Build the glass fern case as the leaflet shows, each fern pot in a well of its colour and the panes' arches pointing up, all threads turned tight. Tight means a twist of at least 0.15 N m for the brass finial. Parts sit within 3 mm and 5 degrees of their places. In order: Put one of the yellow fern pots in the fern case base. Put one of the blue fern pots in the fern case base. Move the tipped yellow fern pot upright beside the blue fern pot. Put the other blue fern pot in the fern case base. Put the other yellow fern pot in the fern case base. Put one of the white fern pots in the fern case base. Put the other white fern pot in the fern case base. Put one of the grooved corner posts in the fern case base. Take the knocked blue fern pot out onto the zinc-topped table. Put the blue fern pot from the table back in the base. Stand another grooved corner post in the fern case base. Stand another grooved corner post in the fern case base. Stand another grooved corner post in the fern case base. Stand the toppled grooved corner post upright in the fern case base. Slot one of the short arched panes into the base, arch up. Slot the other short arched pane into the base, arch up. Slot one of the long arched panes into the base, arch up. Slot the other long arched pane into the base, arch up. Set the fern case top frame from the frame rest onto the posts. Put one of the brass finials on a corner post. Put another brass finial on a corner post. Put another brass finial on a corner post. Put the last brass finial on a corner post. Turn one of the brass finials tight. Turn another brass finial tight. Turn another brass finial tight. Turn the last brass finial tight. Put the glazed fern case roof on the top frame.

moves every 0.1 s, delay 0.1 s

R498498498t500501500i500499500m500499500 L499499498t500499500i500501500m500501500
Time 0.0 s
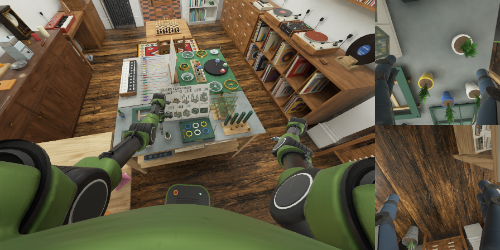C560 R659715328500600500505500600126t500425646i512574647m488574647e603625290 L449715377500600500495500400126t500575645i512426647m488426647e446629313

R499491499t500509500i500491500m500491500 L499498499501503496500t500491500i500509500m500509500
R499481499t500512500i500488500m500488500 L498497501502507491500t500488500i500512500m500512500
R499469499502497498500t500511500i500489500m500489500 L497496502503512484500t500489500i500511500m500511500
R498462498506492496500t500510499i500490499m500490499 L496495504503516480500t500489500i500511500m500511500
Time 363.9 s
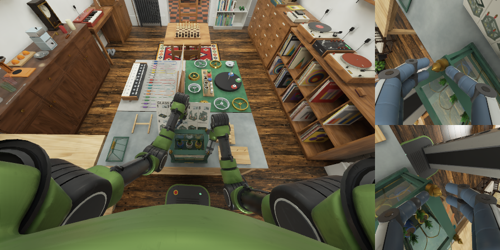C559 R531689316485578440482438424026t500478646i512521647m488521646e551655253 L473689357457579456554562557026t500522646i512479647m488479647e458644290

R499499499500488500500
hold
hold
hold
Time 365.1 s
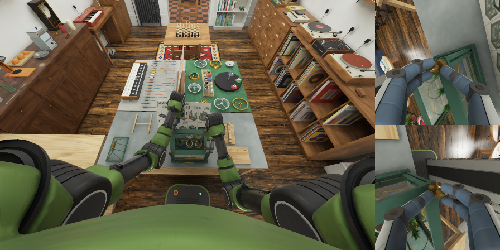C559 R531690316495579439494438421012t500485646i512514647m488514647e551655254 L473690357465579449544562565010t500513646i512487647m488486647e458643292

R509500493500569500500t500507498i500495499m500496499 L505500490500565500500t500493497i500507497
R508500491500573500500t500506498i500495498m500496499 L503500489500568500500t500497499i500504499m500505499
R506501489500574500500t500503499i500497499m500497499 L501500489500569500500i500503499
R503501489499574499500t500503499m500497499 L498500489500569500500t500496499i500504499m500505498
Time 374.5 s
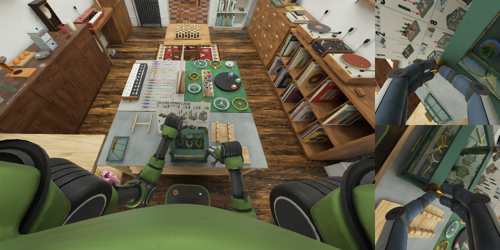C559 R532690313461579548450438561005t500489644i512513646m488510646e558651213 L472690353481579559524562425005t500511644i512490646m488488646e446656257

R490501498500563501500 L491501503500559501500t500497499i500502499m500502499
R490500500500564501500 L492501505500560501500i500503499m500503499
R490500502500566501500 L492501506501562501500
R490500504500569501500 L493501508501564501500i500502499m500502499
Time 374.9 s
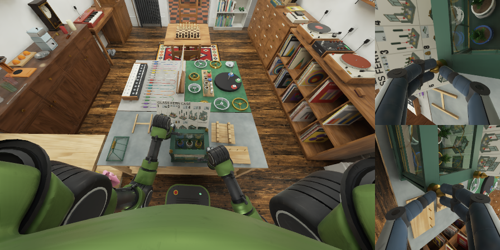C559 R531690312504579562503438578005t500489644i512513646m488510646e567651216 L471690353523579557471562427005t500511644i512490646m488488646e444656253

R491501506500571501500 L494501509501567501500
R493501508500573501500 L496502510500568501500
R495501509501574501500 L498502511500569501500
R497500510501575501500 L500502511500569500500
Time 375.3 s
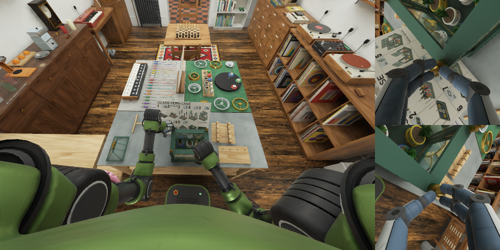C559 R529690313547579540559438552005t500489644i512513646m488510646e562655231 L470690355556579526429562466006t500512644i512490646m488488646e445655263

R499501511501575501500 L503501511501569500500
R502500511500575501500 L505501510501569500500
R504500510500574501500 L507501509501569500500
R507500508501574500500 L509501507501570500500
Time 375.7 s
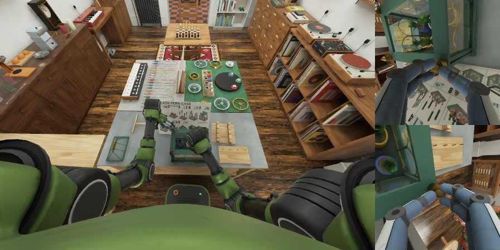C559 R529690314561579491578438489005t500489644i512513646m488510646e552656246 L470691356558578478426562527006t500511644i512489646m488487646e446651279

R508500507501570500500 L510501506501570500500
R507501504501551500500 L511501503501569500500
L511500501501565500500
L509500500501547500500
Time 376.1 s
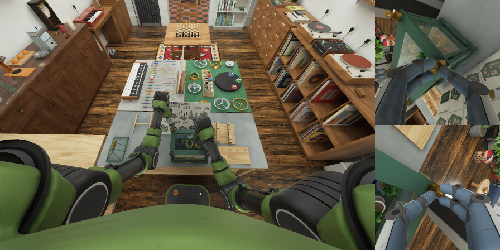C560 R529690315536579450547438437005t500489644i512513646m488510646e549655253 L471691357524578443468562572005t500510644i512488646m488487646e450645291

R502500498500502499500 L505501499501526499500
hold
hold
hold
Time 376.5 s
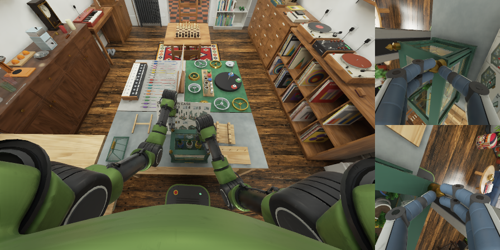C559 R529690316532579447541439433005t500489644i512513646m488510646e549655254 L472691358499579438500562579006t500510644i512488646m488487646e453643294

Lt500496498i500505498m500505498
Rt500502499i500498499m500499499 L501500498t500498499i500504499m500504499
R502499498t500497500i500502500m500504500 L501499498t500503500i500499499m500499499
R502498498t500491501i500507501m500509501 L501498498t500510501i500493500m500494500
R501497498t500489501i500508501m500511501 Lt500512502i500490501m500492501
R499497497501489500500t500490502i500507501m500509501 L499496498500489500500i500490501m500492501
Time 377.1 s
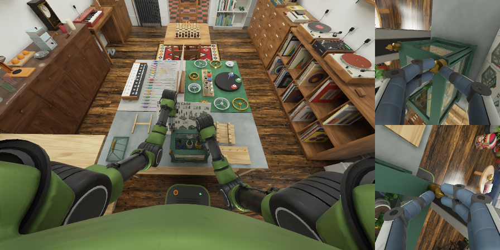C559 R529690316532579447541438433014t500484645i512516646m488515646e549655254 L472690357500579439501561579013t500515644i512486646m488484646e453643293

R497496496501470500500m500505500 L496495498500470500500i500494501m500496501
R495496494500450500500t500498500m500502500 L492495497500450500500i500498500
R494497492500436500500 L491497495500436500500
R495498490500430500500t500501500 L491499493500429500500
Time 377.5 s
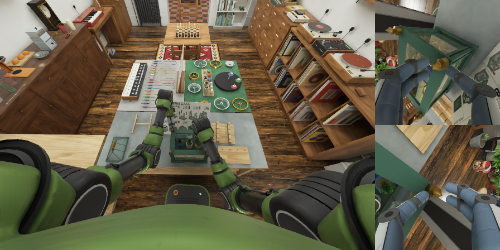C560 R529689315548579462562439451027t500477646i512521647m488521647e548655252 L471689357521579442473561574026t500522646i512479647m488479647e451644292

R497499489500428500500 L492499492500427500500
R500499489500427500500 L495499491500427500500
R503500490500427500500 L497500491500427500500
R505500491500427500500 L500500490499427500500
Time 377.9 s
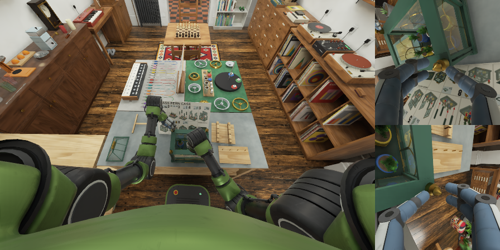C559 R529689313561579510578438513026t500478646i512521647m488521647e554656242 L470689356557579477427561530027t500522646i512479647m488479647e446650280

R506500492500427500500 L501500490499427500500
R507500493500428500500 L503499490500427500500
R507500494500429500500 L504500491500428500500
R508500495500431500500 L505500492500430500500
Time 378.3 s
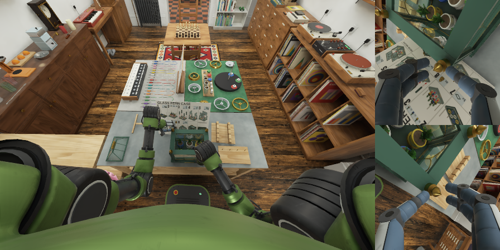C559 R530689312533579552543438566026t500478646i512521647m488521647e564654226 L470689354555579527429561466027t500522646i512479647m488479647e444655264

R508500497500433499500 L506500494500432499500
R508500499500435499500 L506500495500434499500
R507500501500436499500 L507500497500436499500
R507500502500436499500 L507500498500436500500
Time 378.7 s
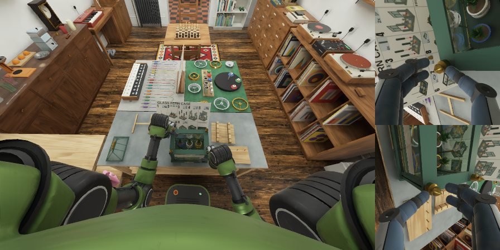C559 R531689312487579560485438577026t500478646i512521647m488521647e565651213 L471689354520579558474562426027t500522646i512479647m488479647e444656254

R506500503500435500500 L508500500500435500500
R505500505500434500500 L508500501500434500500
R505500506500432499500 L507500502500432499500
R504500507500430499500 L507499504500430499500
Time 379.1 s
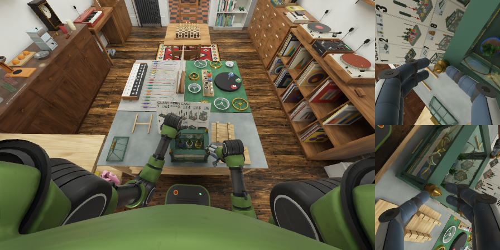C559 R532689313449578536437438546026t500478646i512521647m488521647e556652215 L473689354475579556531562428027t500522646i512479647m488479647e447655257

R502500508501428499500 L506499506500428499500
R500499508500427500500 L505499507500427500500
R498499508500427500500 L503499507500426500500
R496499507500427500500 L501499507501426500500
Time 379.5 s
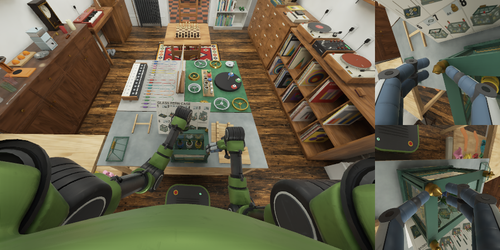C559 R533689315439578488423438485026t500478646i512521647m488521647e553655232 L474689355441579520574562474027t500522646i512479647m488479647e454652270

R494499506501427500500 L499499507501426500500
R492499505501427500500 L497499507501427500500
R491499503501429500500 L495499507501429499500
R491499502501433500500 L493499505501433499500
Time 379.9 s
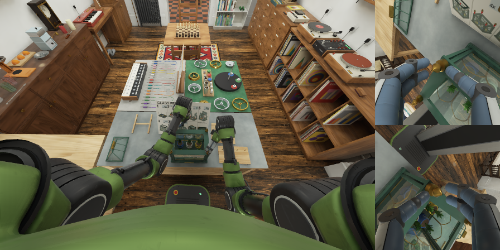C559 R531689316468578447460438432026t500478646i512521647m488521647e552656248 L473689356446578469568562538027t500522646i512479647m488479647e459646285

R493499500501449500500 L494499504501449499500
R496499500501470500500 L497499501501470500500
hold
R501499499500497500500
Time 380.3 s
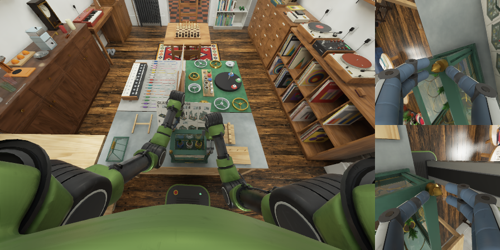C560 R531689316500579438500438421026t500478646i512521647m488521647e550655254 L473689357469579447539562568027t500522646i512479647m488479647e457643292

L501499499500499500500
hold
hold
R499502499t500506500i500495500m500495500 L499500499t500494500i500505500m500505500
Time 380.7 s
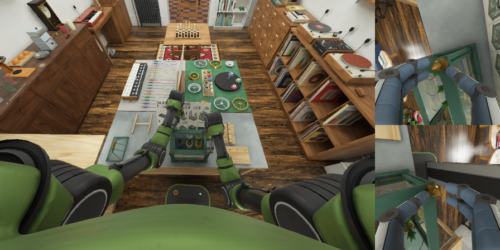C559 R530689316502579438503438421026t500478646i512521647m488521647e550655255 L473689357471579446537562570027t500522646i512479647m488479647e457643293

R499504498 L499502498
R499505498t500506500i500494500m500495500 L499503498t500494500i500505500m500506500
R500504498500502500500t500505500i500494500m500495500 L500503498500502500500t500494500i500505500m500506500
R502502499500511500500i500495500m500495500 L501502498500512500500i500505500m500505500
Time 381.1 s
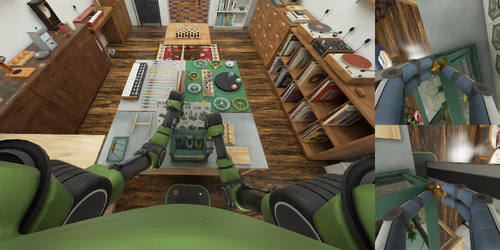C559 R530690316502579438502438421015t500484646i512516647m488516647e550655255 L473690357471579446537562569016t500516646i512483647m488484647e457643293

R504501498500524500500t500506498i500496499m500496499 L503500497500524500500t500496498i500502499m500502499
R506501496500543500500t500511495i500493497m500493497 L504500494500542500500t500493497i500505498m500505498
R508501494500559500500t500509496 L505500492500555500500t500493497m500506498
R508501492500569500500t500506498i500495498m500496499 L504500490500565500500t500493498i500505499m500507498
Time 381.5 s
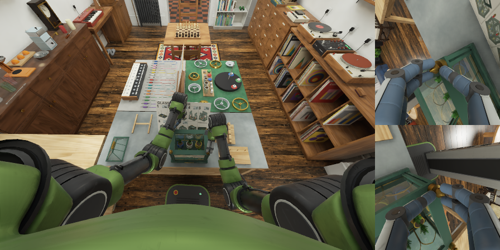C560 R531690316483579441478438424006t500489644i512512646m488511645e551655253 L473690356456579457556562555006t500511644i512488646m488487646e458644290

R507500490500573500500t500504499i500497499m500498500 L502500489500568500500t500496499i500501500m500504499
R505500489499574500500 L500500488500569500500t500497499i500501500
R503500488499574500500i500496499m500498499 L498500489499569500500
R501501488499574500500t500505499m500497499 L495500489499569500500
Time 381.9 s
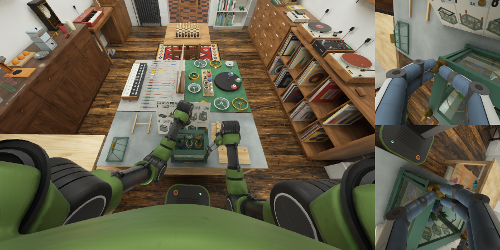C559 R532690315444578473430438465006t500489644i512512646m488511646e552656241 L474690355438579501579562500006t500511645i512489646m488487647e457649279

R498501488499574500500t500506498i500495499 L494500490499569500500
R496501488499573500500i500495498 L492500492500568500500
R494500489499572500500t500505498i500496498 L491501494500567500500
R492500491499569500500t500504499i500497499m500498499 L490501496500565500500
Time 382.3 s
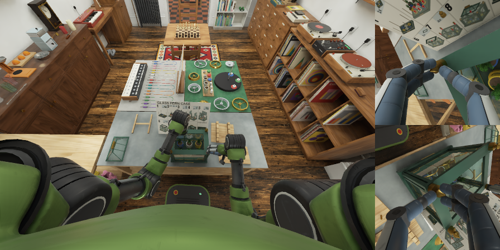C559 R533690313441578518425438522005t500490645i512512646m488511646e553654223 L473690354453579540560562449006t500511645i512489646m488487646e451654265

R491500493499567501500t500503499 L490501497500562501500
R491500495499565501500 L490501499500560501500
R490501497500563501500 L490501501500559501500
R490500499500563501500m500499499 L490501503500559501500
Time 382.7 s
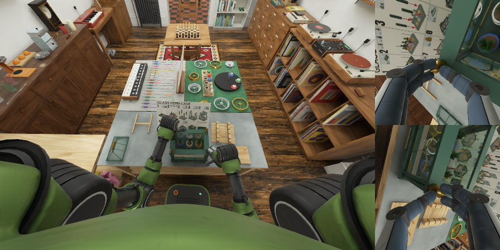C559 R532690312476579557469438572005t500490645i512512646m488511646e560650212 L472690353497579562504562421006t500511644i512489646m488488646e445656255

R490500501500564501500 L491501505500560501500
R490500503500566502500 L491501506500561501500
R491501504500569501500m500498500 L492501508500564500500
R491501506500571501500 L494501509500566500500
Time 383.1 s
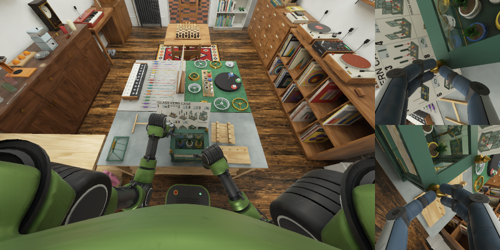C559 R530690312521579558526438574006t500489645i512512646m488511645e567652219 L470691354538579549453562437006t500511644i512489646m488488646e444656254

R493501508500573501500 L496501510501568500500
R495501509500574501500 L498501511501569501500
R497501510501575501500 L500501511501569501500
R499501510501575501500 L502501511501569501500
